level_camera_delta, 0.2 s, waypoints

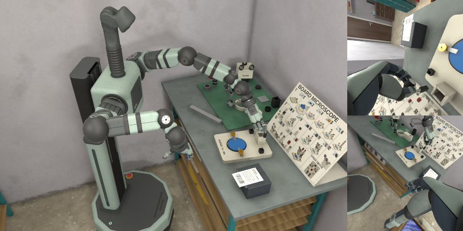R -26 955 899, -46 88 15, 82 35 44, 81, tips 13 -10 103, 18 89 104, 3 90 105, -11 90 102. L 364 1046 1162, 47 88 13, -13 -8 99, 16, tips 13 -25 104, 19 -54 105, 6 -54 105, -8 -36 47. Base. Camera 1209, -2 64 77, 100 4 0

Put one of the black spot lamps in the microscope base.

R500500500500500500500t500500500i500500500m500500500r500500500 L488519464497500502485t502479492i499510497m499509496r500500500 B500500500
